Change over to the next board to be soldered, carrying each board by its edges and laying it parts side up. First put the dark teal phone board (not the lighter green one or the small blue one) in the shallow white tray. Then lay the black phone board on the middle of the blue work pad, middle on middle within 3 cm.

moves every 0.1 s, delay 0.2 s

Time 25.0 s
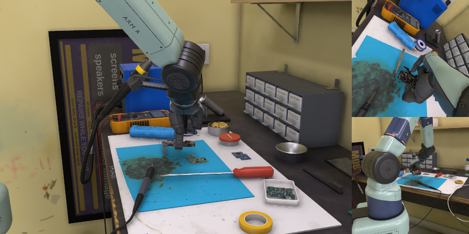C516 R501583459500600501506499600022t517521607i517572608m506544564r490542558l478541552e449460396

hold
hold
R500500500499500500500
hold
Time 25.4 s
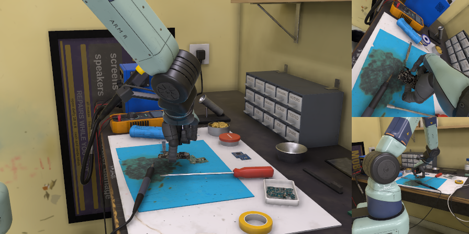C516 R499585451500600501506499600022t517521607i517572608m506544564r490542558l478541552e448460394

hold
R500509500
R500517500499500500500
R500519500
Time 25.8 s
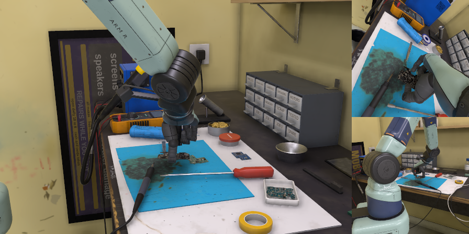C516 R499585451500600500506500600022t517521607i517572608m506544564r490542558l478541552e448460394

R500513500
R500507500
hold
hold
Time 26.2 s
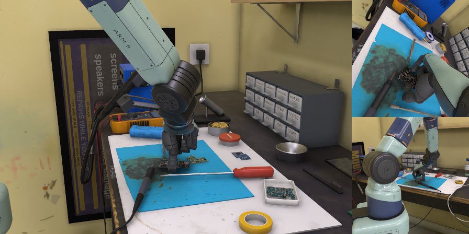C516 R499591451500600499506501600022t517521607i517572608m506544564r490542558l478541552e452464393

hold
Ri501496499
Rt500501500i500499500
Rt500499500i500501500
Rt499496500i499503500
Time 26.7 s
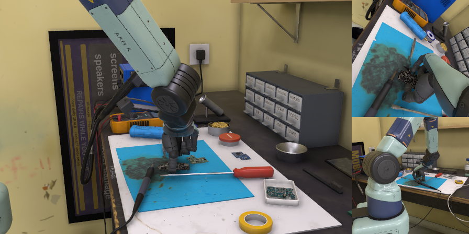C516 R499591451500600499506501600022t517521607i517572608m506544564r490542558l478541552e452464393

Rt499495501i499505500
Rt500497500m500499504r500500502l500498502
Rm500499507l501498503
Rm500499507r500499506l501498503
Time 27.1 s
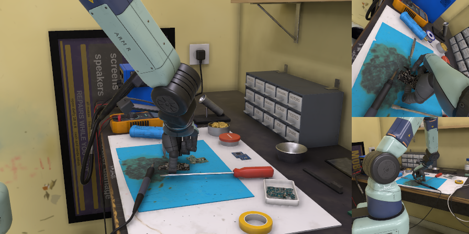C516 R499591451500600499506501600028t516517607i516576608m506544564r490542558l478541552e452464393

R500499500m500500505l500500505
R500493500m500500503r500499505l500501503
R499484499501500499500r500500502l500500503
R497470499502500497500m500500501r500500502
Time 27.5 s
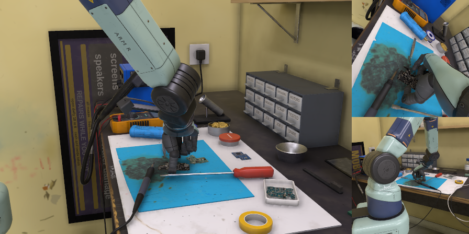C516 R499591451500600499506501600028t516517607i516577608m506543572r490541564l479539558e452463393

R494459497503500494500t499496504i499505506
R485451495504500490500t499492512i499514516
R477450490506500487500t500482516i500526514e436468495
R469455487507500485500t500476511
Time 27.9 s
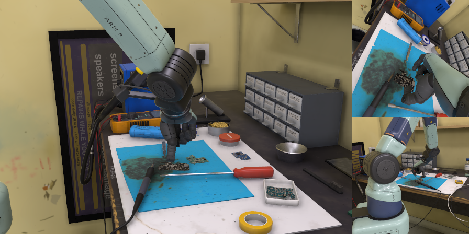C516 R498579451505600502506498600032t516514609i515581613m506543574r490540566l479539559e439455392

R466462485507500484500t501482504
R469471486506500486500t499490500i500503500
R475478489505499488500
R485488494
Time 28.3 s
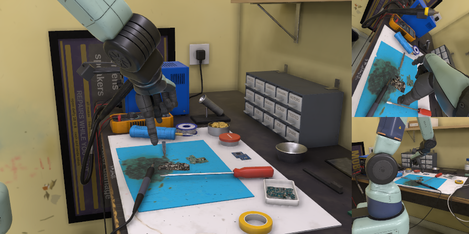C516 R487563447524597510505489599069t516490624i515605624m506543574r490540566l479539559e413445393

hold
hold
hold
hold
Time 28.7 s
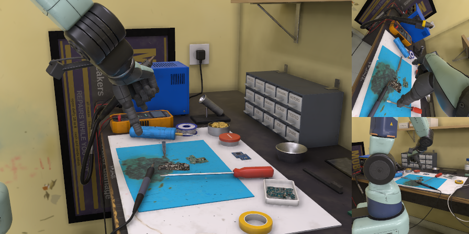C516 R482559445532594513503485599071t515488623i515606624m506543574r490540566l479539559e406443397

hold
hold
hold
hold
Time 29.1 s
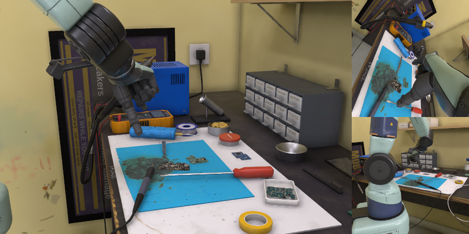C516 R482559445531594514503485599071t515488623i515606624m506543574r490540566l479539559e406443396

hold
hold
hold
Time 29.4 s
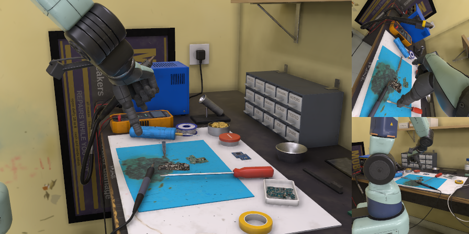C516 R482559445531594514503485599071t515488623i515606624m506543574r490540566l479539559e406443396

hold
hold
hold
hold
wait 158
done
